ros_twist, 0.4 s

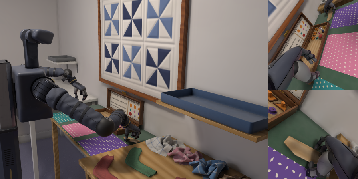R 580 -194 18, 0 0 -100, 100 3 0, 26, tips 16 19 107, 17 75 108, 6 45 62, -10 43 56, -22 42 51. L 445 355 178, 0 0 -100, -72 70 0, 29, tips 14 -25 125, 24 -69 125, 7 -69 125, -10 -40 66, -21 -39 60. Base. Camera -215 -1473 705, 52 82 -23, 85 -53 1

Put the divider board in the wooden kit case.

right_twist: {linear: {x: 0.000, y: 0.001, z: 0.008}, angular: {x: 0.00, y: 0.00, z: 0.00}}
right_gripper: {position: 0.010}
right_thumb: {thumb_x: 0.000, thumb_y: 0.000, thumb_z: 0.000}
right_index: {index_x: 0.000, index_y: 0.000, index_z: 0.000}
right_middle: {middle_x: 0.000, middle_y: 0.000, middle_z: 0.000}
right_ring: {ring_x: 0.000, ring_y: 0.000, ring_z: 0.000}
right_little: {little_x: 0.000, little_y: 0.000, little_z: 0.000}
left_twist: {linear: {x: 0.002, y: -0.003, z: 0.000}, angular: {x: 0.00, y: 0.00, z: 0.00}}
left_gripper: {position: 0.028}
left_thumb: {thumb_x: 0.002, thumb_y: -0.006, thumb_z: 0.000}
left_index: {index_x: 0.000, index_y: 0.000, index_z: 0.000}
left_middle: {middle_x: 0.000, middle_y: 0.000, middle_z: 0.000}
left_ring: {ring_x: 0.000, ring_y: 0.000, ring_z: 0.000}
left_little: {little_x: 0.000, little_y: 0.000, little_z: 0.000}
cmd_vel: {linear: {x: 0.000, y: 0.000}, angular: {z: 0.000}}
